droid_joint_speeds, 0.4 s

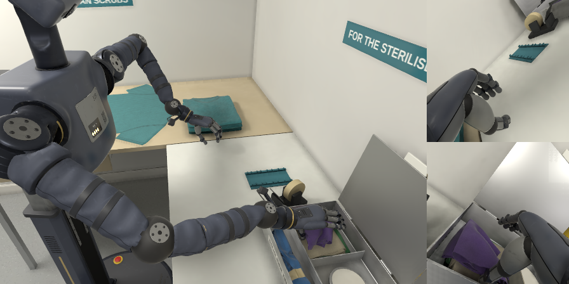R joints 56 16 -74 53 -8 -23 76, 773 -80 914, 50 12 -86, 83 20 52, 96, tips 15 -12 123, 21 106 124, 4 106 125, -13 107 122, -28 104 102. L joints 24 91 -77 122 -47 -30 125, 412 373 920, 37 -6 -93, -91 15 -38, 45, tips 15 -17 124, 21 -77 126, 3 -77 125, -12 -77 121, -28 -80 109. Torso joints 791. Base. Camera 496 -663 1611, -6 83 -56, 100 6 -1

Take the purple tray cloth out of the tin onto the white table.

[-0.14, 0.00, 0.21, 0.04, -0.39, 0.05, 0.16, 0.00, 0.000, 0.000, 0.000, 0.000, 0.000, 0.000, 0.000, 0.000, 0.000, 0.000, 0.000, 0.000, 0.000, 0.000, 0.000, 0.00, 0.00, 0.00, 0.00, 0.00, 0.00, 0.00, 0.53, 0.000, 0.000, 0.000, 0.000, 0.000, 0.000, 0.000, 0.000, 0.000, 0.000, 0.000, 0.000, 0.000, 0.000, 0.000, 0.000, 0.000, 0.000, 0.000]
